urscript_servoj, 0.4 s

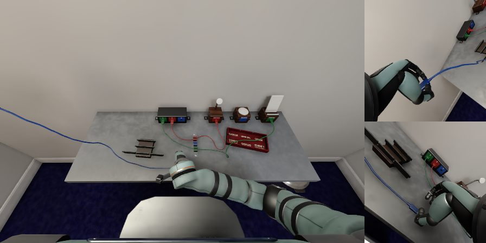R joints 24 15 -66 113 29 -116 114, 312 18 39, -2 6 -100, 100 -1 -2, 16, tips 14 19 91, 14 60 92, 5 37 62. L joints -16 82 54 120 123 -107 38, 329 469 407, 3 16 -99, -98 22 0, 6, tips 14 -25 91, 15 -49 91, 6 -38 53. Torso joints 320. Base. Head 0 50. Camera 96 2 641, 60 0 -80, 0 -100 0
servoj([0.4236, 0.2559, -1.1549, 1.9781, 0.5135, -2.0196, 1.9828]) # right
rq_move(204) # right
set_thumb([0.014, 0.019, 0.091]) # right
set_index([0.014, 0.060, 0.092]) # right
set_middle([0.005, 0.037, 0.062]) # right
servoj([-0.2832, 1.4255, 0.9453, 2.0894, 2.1406, -1.8760, 0.6704]) # left
rq_move(237) # left
set_thumb([0.014, -0.025, 0.091]) # left
set_index([0.015, -0.049, 0.091]) # left
set_middle([0.006, -0.038, 0.053]) # left
set_torso([0.320])
set_base([0.000, 0.000, 0.0000])
set_head([-0.0015, 0.8710])

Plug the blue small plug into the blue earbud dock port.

servoj([0.4418, 0.2628, -1.1799, 1.9423, 0.4974, -1.9574, 1.9650]) # right
rq_move(203) # right
set_thumb([0.015, 0.019, 0.091]) # right
servoj([-0.2829, 1.4251, 0.9443, 2.0893, 2.1402, -1.8755, 0.6698]) # left
rq_move(255) # left
set_thumb([0.015, -0.034, 0.087]) # left
set_index([0.017, -0.039, 0.084]) # left
